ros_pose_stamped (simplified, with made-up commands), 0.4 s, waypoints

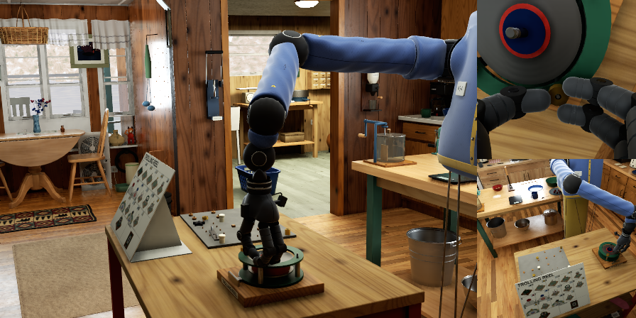R 801 168 931, 2 -3 -100, -44 90 -3, 9, tips 0 -18 157, 15 15 161, -15 12 159. Base. Camera 1013 1394 1396, -13 -98 -17, -99 14 -3
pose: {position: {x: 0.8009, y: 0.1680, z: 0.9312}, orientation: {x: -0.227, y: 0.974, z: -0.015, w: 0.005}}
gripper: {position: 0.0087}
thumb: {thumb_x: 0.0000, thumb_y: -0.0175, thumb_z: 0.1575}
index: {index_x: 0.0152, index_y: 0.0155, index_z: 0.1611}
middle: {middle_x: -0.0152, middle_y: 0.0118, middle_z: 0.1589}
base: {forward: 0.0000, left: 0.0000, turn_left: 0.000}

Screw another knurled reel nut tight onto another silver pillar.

pose: {position: {x: 0.7982, y: 0.1689, z: 0.9311}, orientation: {x: 0.204, y: 0.979, z: -0.017, w: -0.004}}
gripper: {position: 0.0000}
thumb: {thumb_x: 0.0000, thumb_y: -0.0123, thumb_z: 0.1553}
index: {index_x: 0.0152, index_y: 0.0103, index_z: 0.1576}
middle: {middle_x: -0.0152, middle_y: 0.0109, middle_z: 0.1585}
